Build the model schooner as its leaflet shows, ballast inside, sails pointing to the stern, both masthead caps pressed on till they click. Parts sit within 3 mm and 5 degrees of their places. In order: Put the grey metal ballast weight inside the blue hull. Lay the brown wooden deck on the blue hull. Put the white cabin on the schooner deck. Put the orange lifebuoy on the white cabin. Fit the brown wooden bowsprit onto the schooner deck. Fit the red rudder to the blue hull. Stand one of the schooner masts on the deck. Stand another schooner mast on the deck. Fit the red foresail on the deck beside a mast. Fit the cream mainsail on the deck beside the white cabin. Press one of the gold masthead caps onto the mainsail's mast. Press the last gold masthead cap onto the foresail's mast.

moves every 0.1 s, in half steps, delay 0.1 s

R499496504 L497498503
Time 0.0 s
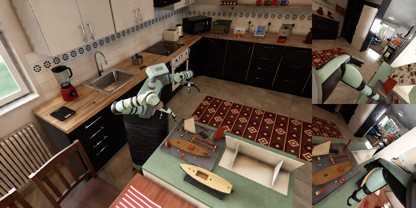C536 R505709489500600500597500476080t513490603i518589604m503590605e417694508 L566721591527539412407486465080t513510603i518411604m503411605e568724680

R497492503 L497492503e497492503
R495484503e497484501 L497482503e492468512
R494472504e495470503 L494472504e485450520
R494462504499500497500e494456500 L494462504499500497500e480442521
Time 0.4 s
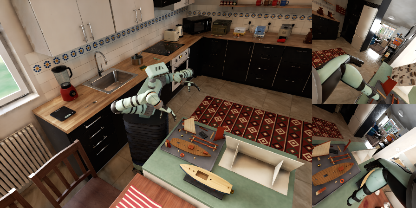C536 R505706489500600500597500476080t513490603i518589604m503590605e416691509 L566718591527539412407486465080t513510603i518411604m503411605e566717682

R494452504e494446498 L494452504e476436519
R495446503e497442497 L495446503e477432518
R497446501e500444494 L499446504e478436516
R501450503e500448494 L501450503e478442514
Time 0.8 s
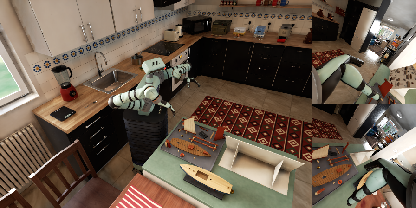C536 R504694489501600500597499476080t513490603i518589604m503590605e415679509 L565706591528539412407487465080t513510603i518411604m503411605e560702686

R501456503e498452493 L499456502e482448511
R499458504e497454495 L499458504e483450511
R499458504e497456495 L499460504e484454509
R499458504e500456494 L499460504e485454508
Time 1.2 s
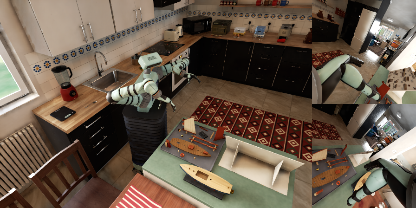C536 R504685489501600500597499476080t513490603i518589604m503590605e414668508 L565697591528539412407487465080t513510603i518411604m503411605e557691688

R499456502e500456494 L499458504e485452508
R499460502e499456496 L499460502e487454508
R499460502e499458496 L499460502e487454506
R499460502e500460494 L499462504e487456506
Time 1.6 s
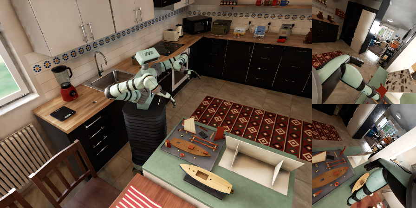C536 R504677489501600500597499476080t513490603i518589604m503590605e414659507 L565688591528539412407487465080t513510603i518411604m503411605e553680690

R499460504e500460494 L499462504e487456506
R499458504500500500500e499458496 L499458502e488452504
R499460504e501456496 L499458502e488452504
R499458502e501456496 L499458504e490452505
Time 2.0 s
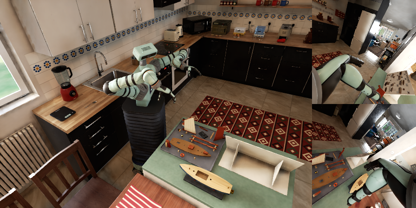C536 R504669489501600500597500476080t513490603i518589604m503590605e414652506 L566681591528539412407487465080t513510603i518411604m503411605e551672691

R501458503e501456496 L499460504501500503500e490450505
R501460503e501456496 L499462502e490448505
R499466502e499458497 L501466503e490452505
R499476504e496464499 L501476504e492460504
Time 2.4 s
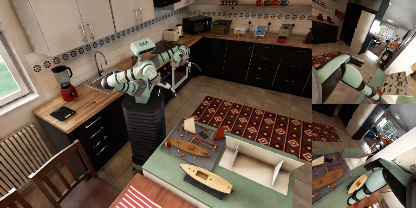C536 R505660488500600500597500476080t513490603i518589604m503590605e414640505 L566672591528539412407486465080t513510603i518411604m503411605e549658692

R499486504500500500500e500478500 L499488504e495474503
hold
R499496504
hold
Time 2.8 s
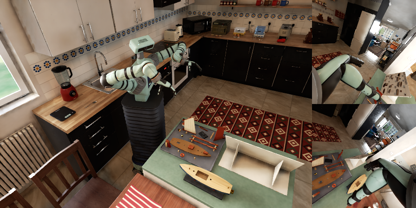C536 R505659488500600500597500476080t513490603i518589604m503590605e413637505 L566671591528539412408486465080t513510603i518411604m503411605e548655692

hold
hold
L499496504497500501500
R497494503 L504496506491496508500
L515498511483488518500e504520506
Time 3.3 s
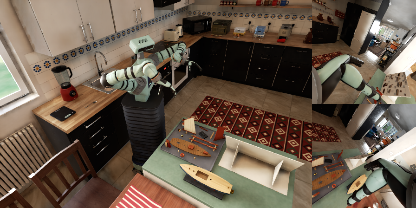C536 R505659488500600500597500476080t513490603i518589604m503590605e413637505 L566671591527538412408484464080t513510603i518411604m503411605e548656692

L526502517471482528500e506534508
L538506524459474541500e506544515
L552512534448464554500e506560521
L564522547438454564500e502572524
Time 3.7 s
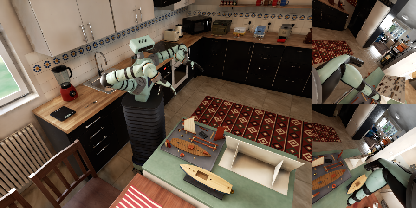C536 R505659488500600500597500476080t513490603i518589604m503590605e413637505 L574672594534524409423452458080t513510603i518411604m503411605e549666696

L573532565431444572500e497580528
L579546584426434581500e489588532
L581564604419422589500e480598542
L578584626415412594500e468602544
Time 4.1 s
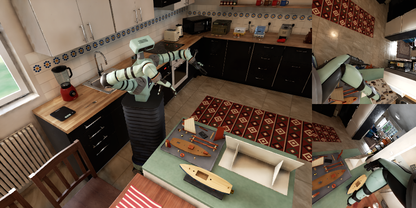C536 R505659488500600500597500476080t513490603i518589604m503590605e413637505 L592681610566507425485404478080t513510603i518411604m503411605e547685703

L569602646414402598500e454604548
L550614665415394602500e440598552
L526628678417388603500e426592555
L502632687418382603500e416584556
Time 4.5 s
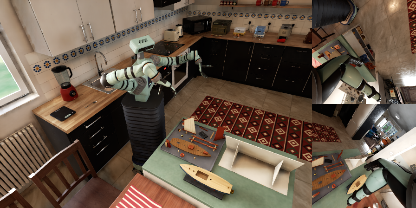C536 R505659489500600500597500476080t513490603i518589604m503590605e413638505 L606706645589538476545429555080t513510603i518411604m503411605e533708715

L477626693422380600500e405570554
L451616693425380595500e395558553
L432602688429382592500e392544550
L419584682431386584500e392530546
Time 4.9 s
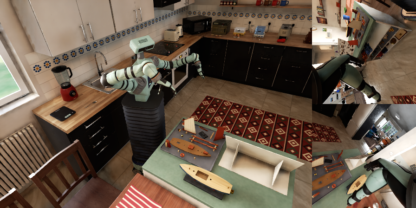C536 R505659489500600500597500476080t513490603i518589604m503590605e413637505 L598735688544590502493502600080t513510603i518411604m503411605e511721727

L410564672437392574500e393518542
L406542658445400564500e399506537
L407526642450410555500e407496530
L413512625455422546500e420490524
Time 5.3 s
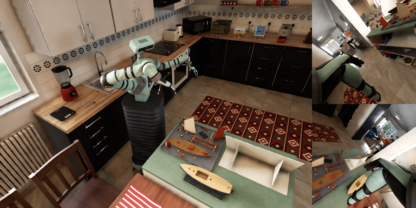C536 R505659489501600500597500476080t513490603i518589604m503590605e413638505 L577749725501596471419517556080t513510603i518411604m503411605e488723735

L424502605462434536500e432486519
L438496584470446526500e444486515
L452492562479460518500e459488509
L468492538487474513500
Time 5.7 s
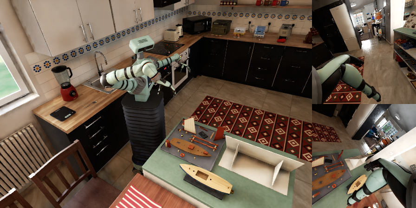C536 R505659489501600500597499476080t513490603i518589604m503590605e413637505 L561749746499583445400504508080t513510603i518411604m503411605e475720739

L486496516494488506500
hold
hold
hold
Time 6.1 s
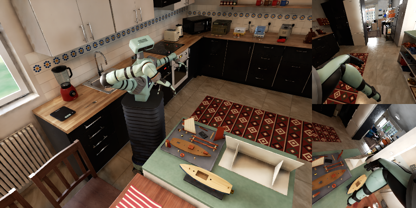C536 R505659489501600500597500476080t513490603i518589604m503590605e413637505 L558749750500581441400500500080t513510603i518411604m503411605e474720739

hold
L501494498
L501494496
hold
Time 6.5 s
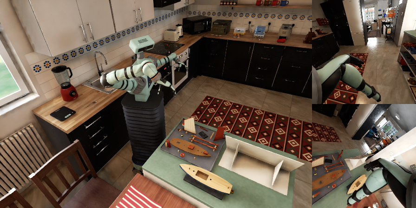C536 R505659489500600500597500476080t513490603i518589604m503590605e413637505 L558748750500581441400500500080t513510603i518411604m503411605e474719739

L501496498
hold
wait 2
Li499500500m500510501
Li497500500m500537490
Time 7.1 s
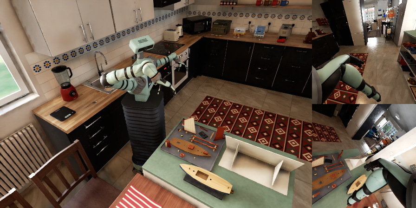C536 R505659489500600500597500476080t513490603i518589604m503590605e413637505 L558748749500581441400500500080t513510603i518411604m503413606e474719739

Li496500500m501549469
Li496500500m502536462
Lm501516472
hold
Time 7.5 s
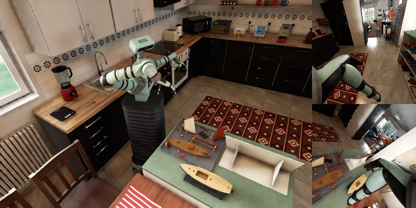C536 R505659489500600500597500476080t513490603i518589604m503590605e413637505 L558748749500581441400500500061t513510603i513412604m505461572e474719739

Lm500502494
Lm500500496
B500499497
B500494488
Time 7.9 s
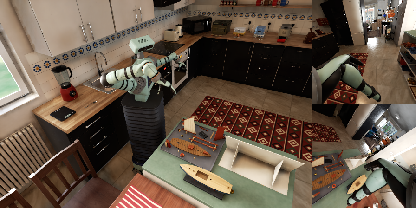C536 R505659489500600500597500476080t513490603i518589604m503590605e413637505 L558748749500581441400500500060t513511603i513412604m505464563e474719739

B499487474
B499480460
B499474449
B498469439
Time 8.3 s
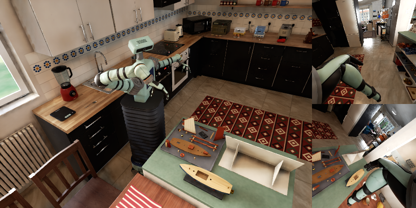C536 R491658480500600500594500467080t513490603i518589604m503590605e404637504 L569749733494581441400500510060t513511603i513412604m505463563e481719732

B497466433
B497464429
B497464429
B497466432
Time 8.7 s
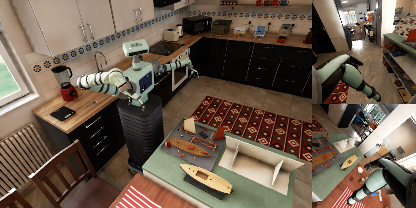C536 R451659458500600500584500446080t513490603i518589604m503590605e370637503 L586748687481581444405500532060t513511603i513412604m505463563e503719705

B498469437
B498473447
B499479458
B499486471
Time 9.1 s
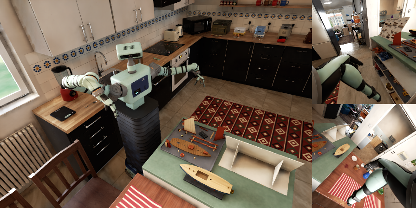C536 R420659449501600500574499433080t513490603i518589604m503590605e349637508 L592747653472581449412500548060t513511603i513412604m505463563e513719685

R506494506499500502500 B500493486
R508494509 B501496492
B504493484
B507487470
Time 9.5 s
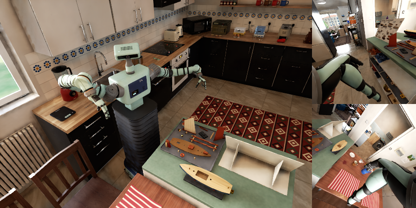C536 R413658450500600499571500429080t513490603i518589604m503590605e343637509 L594748644470581449414500552060t513511603i513412604m505463563e516719678

B509481457
B511476445
B513471436
B514469430
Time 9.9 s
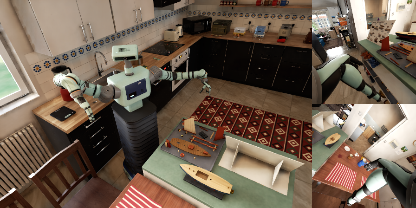C536 R392659444500600500560500420080t513490603i518589604m503590605e333637513 L597748613463581454422500563060t513511603i513412604m505463563e523719662

B514469428
B514469430
B513471435
B511475442
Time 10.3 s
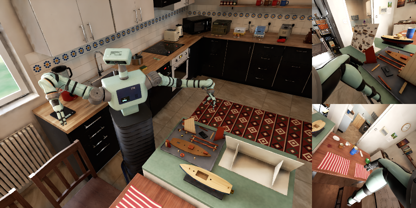C536 R354659443500600500540500408080t513490603i518589604m503590605e311637526 L593748558453581464439500580060t513511603i513412604m505463563e534719620

B510480452
B508485465
B504491480
hold
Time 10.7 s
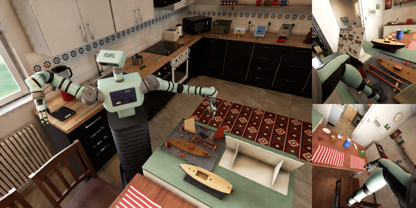C536 R335659445500600500529500404080t513490603i518589604m503590605e303637533 L586748534450581470449500586060t513511603i513412604m505463563e535719602

hold
hold
hold
hold
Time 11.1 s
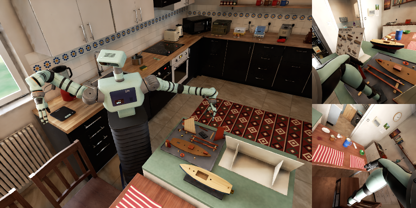C536 R336658447500600500529500404080t513490603i518589604m503590605e303637533 L587748535449581470449500586060t513511603i513412604m505463563e535719602

hold
hold
hold
hold
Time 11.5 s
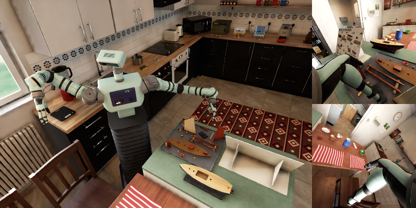C536 R336659446500600500529500404080t513490603i518589604m503590605e303637533 L587748534450581470449500586060t513511603i513412604m505463563e535719602

L501508503t500499501i500502501
L501520503t500493501i500507501
L501536503t500488501i500512501
L503554503t500488501i500512500
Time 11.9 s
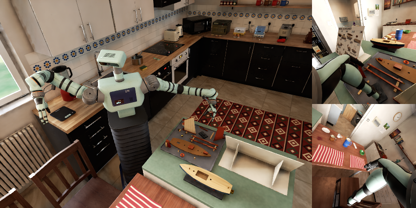C536 R336659447500600500529500404080t513490603i518589604m503590605e303637533 L587753535449581470449500586051t513505604i513420606m505463563e534721600

L504570506500498500500i500511500
L504578506t500494499i500511500
L501574503t500496498i500504500
L496564501t500492499i500504500
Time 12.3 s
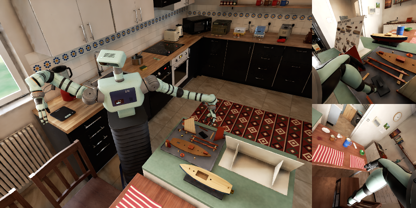C536 R336659447500600500529500404080t513490603i518589604m503590605e303637533 L588770536449580469448500585034t513494605i513433606m505463563e532728595

L489548496t500495500i500501500
L485534493t500495500i501510499m500500499
L488520492501498498500t500499500i500502500
L491510495t500498500i500502500
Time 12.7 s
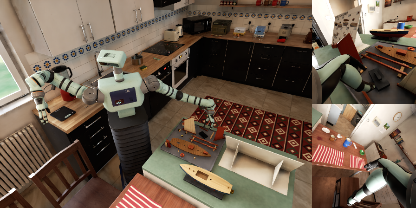C536 R336659446500600500529500404080t513490603i518589604m503590605e303637533 L586779535450581469447500585025t513489605i513439605m505463562e530731592

L495502496t501487498i501510498m500500499
Lt500497500i500498500m500500501
L500498500m500500501
Li499493501
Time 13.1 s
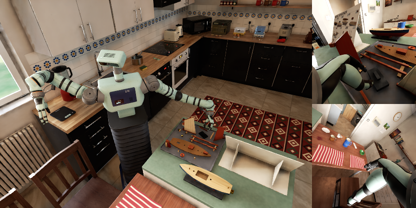C536 R336659447500600500529500404080t513490603i518589604m503590605e303637533 L585779535450581469447500585020t513484604i513438605m505463562e529732592

hold
hold
L496500494
L492506487500502500500
L484514480
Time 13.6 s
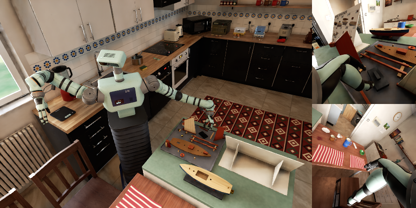C536 R336659447500600500529500404080t513490603i518589604m503590605e303637533 L585780534450581469447500585023t513485605i513436606m505463563e529732592

L481522476501502503500
L481524481
L481524487500500500500
L485516493
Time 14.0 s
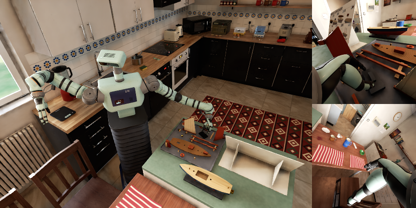C536 R336659446500600500529500404080t513490603i518589604m503590605e303637533 L581785529449581470449499586023t513485605i513436606m505463563e527736590

L492508497
L496502499
hold
Lt499500500
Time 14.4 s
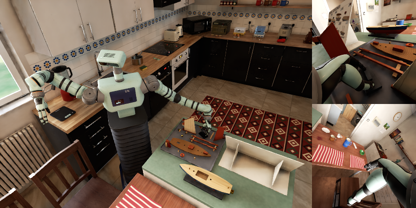C536 R336659447500600500529500404080t513490603i518589604m503590605e303637533 L579787529449581470448500586023t513485604i513436606m505463563e526736590

hold
Lt499497500i499503500
Lt500495500i500505500
Li500506500
Lt499495500i500506500
Lt499496500i500507500
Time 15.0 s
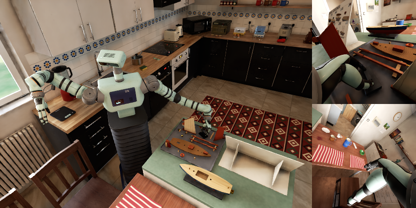C536 R336659446500600500529500404080t513490603i518589604m503590605e303637533 L579787529449581469448500586018t514481605i513439606m505463563e526736590

Lt499499500i499507499
Lt500498500i500505499
Lt500492498i501510497m500500498
Lt501486496i502515496m500500497
Lt501484495i502516495
Lt500485496m500500497
hold
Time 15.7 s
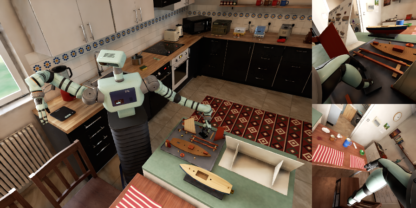C536 R336659446500600500529500404080t513490603i518589604m503590605e303637533 L579787529449581469448500586014t514479604i513442605m505463559e526736590

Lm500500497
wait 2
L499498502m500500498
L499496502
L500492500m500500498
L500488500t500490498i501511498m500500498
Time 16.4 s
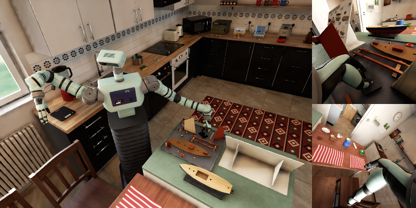C536 R336659446500600500529500404080t513490603i518589604m503590605e303637533 L579787529449581470448500586014t513479604i513442605m505463555e526736590

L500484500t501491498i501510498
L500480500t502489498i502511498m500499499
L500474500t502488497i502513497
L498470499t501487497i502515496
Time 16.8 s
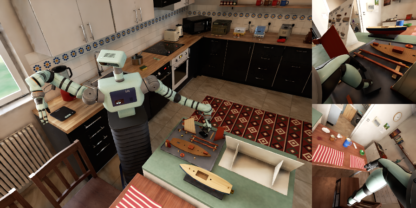C536 R336659446500600500529500404080t513490603i518589604m503590605e303637533 L579784529449581470448500586006t513474603i514448605m505463553e526735592

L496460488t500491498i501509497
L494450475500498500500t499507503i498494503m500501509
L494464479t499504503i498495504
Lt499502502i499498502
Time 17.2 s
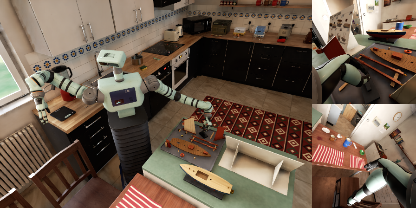C536 R336659447500600500529500404080t513490603i518589604m503590605e303637533 L579776526450581470448500585000t513468602i514455603m505463555e527734594

Lt500496500i501505500
L500498500t500498500i501504500m500500501
Lt500507500i499492500
Lt500513500i499485499
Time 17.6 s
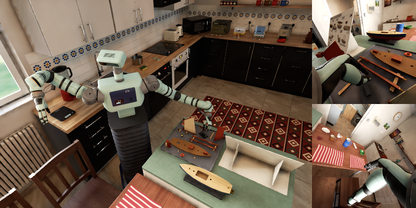C536 R336659446500600500529500404080t513490603i518589604m503590605e303637533 L578775525450581469448500585000t513469604i514454606m505464562e527733594

Lt500516500i499483499
Lt500511500
Li500494500
hold
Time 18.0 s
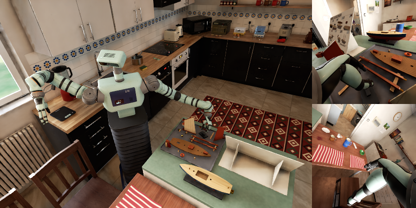C536 R336659447500600500529500404080t513490603i518589604m503590605e303637533 L578775525450581469448500585020t513484605i513438605m505464562e527733594

hold
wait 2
L500498500501500498500
hold
L499498502503500497500
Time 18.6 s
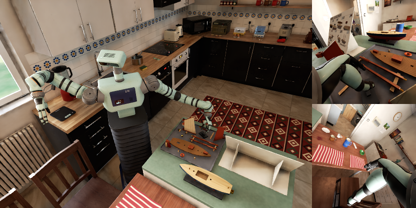C536 R336659447500600500529500404080t513490603i518589604m503590605e303637533 L578775525450581470448500585024t513486604i513436605m505464562e527733594

L499500502504500495500
L499502502502500494500
L499502502502502494500
L499502502504502493500
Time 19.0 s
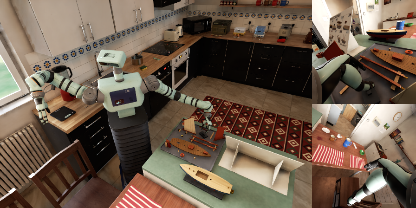C536 R336659447500600500529500404080t513490603i518589604m503590605e303637533 L578776526453584471448500585024t513486604i513436605m505464562e526733595

L499504504505502491500
L499504504505500491500
L499502502505500491500
L499504504504502493500
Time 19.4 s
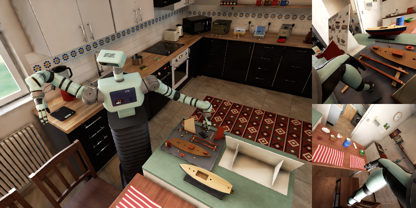C536 R336659447500600500529500404080t513490603i518589604m503590605e303637533 L579777526458587475448500586024t513486604i513436605m505464562e525734596

L501504504504502493500
L501504503505502491500
L499504502505502491500
L499504504505500491500
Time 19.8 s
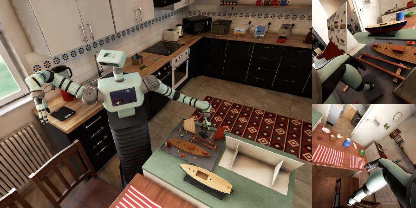C536 R336659447500600500529500404080t513490603i518589604m503590605e303637533 L579779527463591479450500587024t513486604i513436605m505464562e525734597

L499504504505500491500
L501506504505502491500
L501510504505502491500
L499516502505502491500
